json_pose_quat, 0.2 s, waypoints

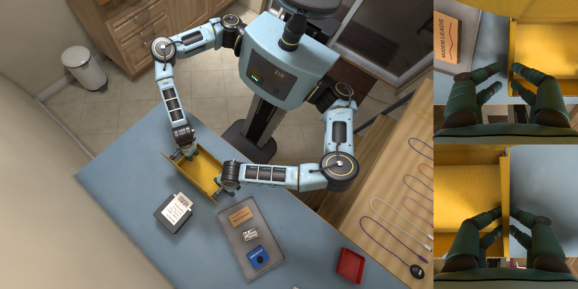R 484 -107 50, 0 0 -100, -1 -100 0, 2, tips 19 -9 130, 19 10 130, -19 10 130, -19 -9 130. L 486 129 90, 0 0 -100, -1 -100 0, 14, tips 19 16 128, 19 -14 128, -19 -14 127, -19 17 129. Base. Camera 658 185 963, -30 -23 -93, -66 75 3
{"right": {"position": [0.484, -0.107, 0.050], "rotation": [0.000, 1.000, -0.003, -0.001], "gripper": 0.002, "thumb": [0.019, -0.009, 0.130], "index": [0.019, 0.010, 0.130], "middle": [-0.019, 0.010, 0.130], "ring": [-0.019, -0.009, 0.130]}, "left": {"position": [0.486, 0.129, 0.090], "rotation": [0.002, 1.000, -0.004, 0.001], "gripper": 0.014, "thumb": [0.019, 0.016, 0.128], "index": [0.019, -0.014, 0.128], "middle": [-0.019, -0.014, 0.127], "ring": [-0.019, 0.017, 0.129]}, "base": [0.000, 0.000, 0.000]}

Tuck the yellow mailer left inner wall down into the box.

{"right": {"rotation": [0.000, 1.000, -0.003, 0.000], "gripper": 0.001, "thumb": [0.019, 0.016, 0.114], "index": [0.019, -0.031, 0.095], "middle": [-0.019, -0.026, 0.104], "ring": [-0.019, 0.029, 0.100]}, "left": {"position": [0.488, 0.137, 0.079], "rotation": [0.000, 1.000, -0.004, -0.001], "gripper": 0.025, "thumb": [0.019, 0.021, 0.131], "index": [0.019, -0.021, 0.131], "middle": [-0.019, -0.021, 0.131], "ring": [-0.019, 0.022, 0.131]}}
